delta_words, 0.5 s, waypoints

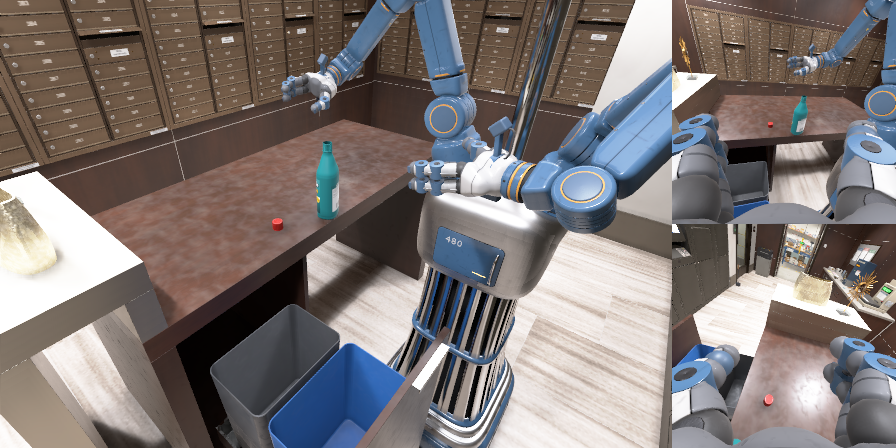R -94 273 1037, -61 29 -74, -79 -23 56, 84, tips 0 -54 116, 15 52 117, -15 52 117. L 195 257 585, -61 9 79, 77 -16 62, 115, tips 0 72 116, 15 -71 117, -15 -71 117. Camera 1539, 0 56 83, 100 0 0

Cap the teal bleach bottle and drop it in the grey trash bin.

R left 37 down 95 near 13 tipaway 27 ccw 11 tipleft 3 close 22t500510500i500489500m500489500 L left 51 down 83 away 111 tipnear 3 cw 5 tipleft 1
